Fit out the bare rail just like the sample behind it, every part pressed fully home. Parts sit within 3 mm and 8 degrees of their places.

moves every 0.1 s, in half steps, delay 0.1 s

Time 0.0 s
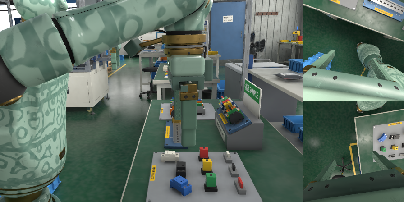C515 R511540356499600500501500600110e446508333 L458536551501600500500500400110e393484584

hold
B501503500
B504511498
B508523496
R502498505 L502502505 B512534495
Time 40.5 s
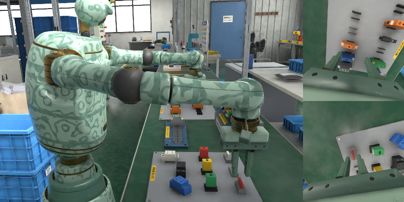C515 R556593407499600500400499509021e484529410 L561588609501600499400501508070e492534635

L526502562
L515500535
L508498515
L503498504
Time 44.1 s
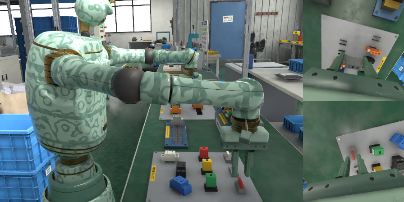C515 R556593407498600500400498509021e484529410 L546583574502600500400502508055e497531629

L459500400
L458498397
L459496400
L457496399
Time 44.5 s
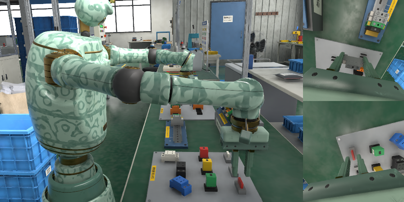C515 R556593407498600500400498509021e484529410 L537583551501600499400501508055e503530619

L457498399
L459500400
L461500404
L466502416
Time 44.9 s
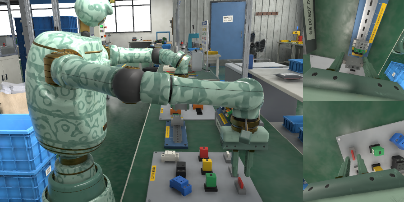C515 R556593407498600500400498509021e484529410 L529584533501600500400501508055e510529603

L472504435
L482506461
L492504482
L497502494
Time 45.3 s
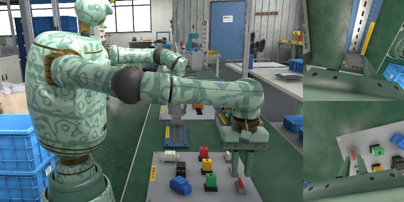C515 R556593407498600500400498508021e484529410 L525585523500600499400501508055e511529595

hold
hold
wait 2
L499514502
L499530502
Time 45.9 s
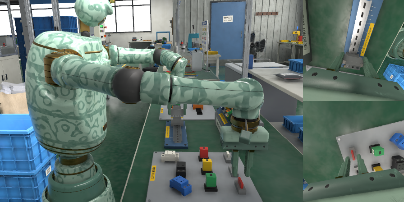C515 R556593407499600500400499509021e484529410 L525585523501600499400501508055e511530595

L499544502
L499548502
L498540504
L499528502
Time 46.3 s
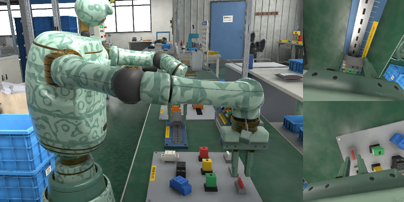C515 R556593407498600500400498509021e484529410 L525595523500600499400500508055e511536595

L499522502
L497518501
L497516501
L497518501
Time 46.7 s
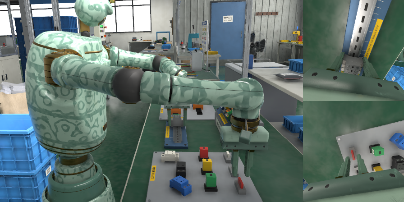C515 R555593407499600500400499509021e485529410 L525598524501600499400501508055e510538595

L497520501
L498518499
hold
hold
L498508499500500500515
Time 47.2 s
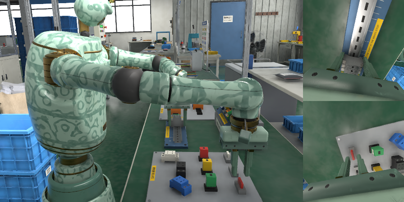C515 R555593407499600500400499508021e485529411 L525598524501600499400501508055e510538595

L498500499
hold
L497492501
hold
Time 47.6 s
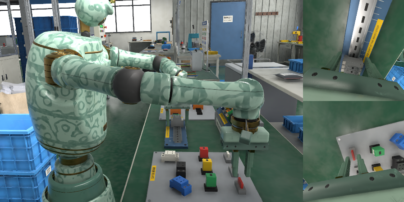C515 R555593407499600500400499509021e484529410 L525598523501600499400501508070e510538595

L500498500
hold
hold
hold
L499480502
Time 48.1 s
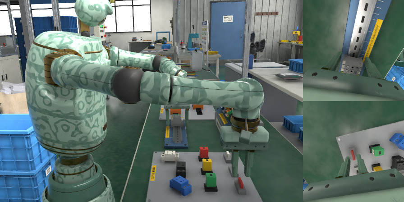C515 R555593407499600500400499509021e484529410 L525598523501600499400501508070e510538595

L502458505
L510436524
L520430547
L532446572
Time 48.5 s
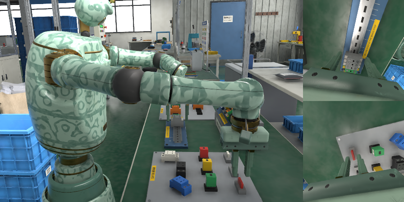C515 R555593407499600500400499509021e484529410 L527587528501600499400501508070e510530600

L538474589
L542494598
L543502601
L544506599
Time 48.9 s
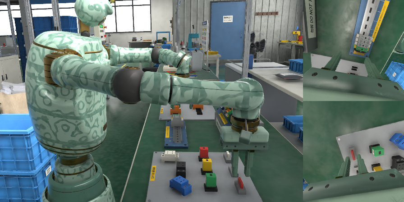C515 R556593407498600500400498509021e484529410 L536584548501600499400501508070e505529615

L544508599
L544508599
L543506601
L543508601
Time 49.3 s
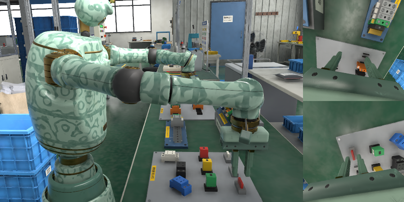C515 R556593407499600500400499509021e484529410 L545585566501600499400501509070e499531625

L544506599
L544506599
L543506601
L542506598
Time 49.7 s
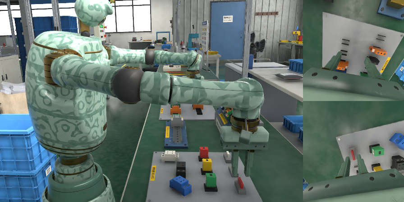C515 R556593407499600500400499509021e484529410 L555587589501600499400501509070e495533631

L542506595
L532506574
L524502552
L513500530
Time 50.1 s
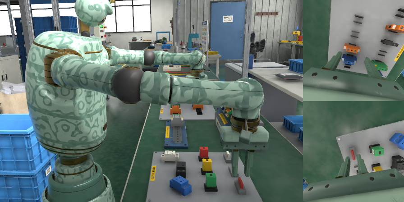C515 R556593407499600500400499509021e484529410 L562588605501600499400501508070e494534632

L506500515
L503500504
hold
hold
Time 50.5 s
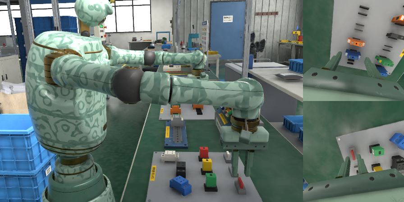C515 R556593407499600500400499509021e484529410 L563589607501600499400501508070e494534632

hold
hold
L498514499
L498528499
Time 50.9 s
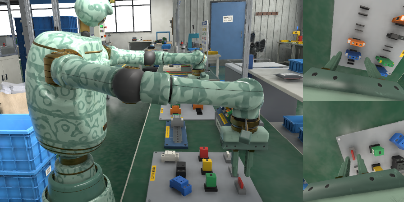C515 R556593407499600500400499509021e484529410 L563590607501600499400501508070e494534632

L499542502
L499546502
L497540501
L498526499
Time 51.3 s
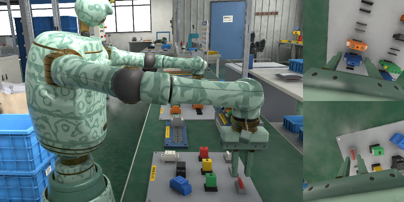C515 R556593407498600500400498508021e484529410 L563599607501600499400501508070e494539631

hold
L500502500
hold
L499500502500500500475
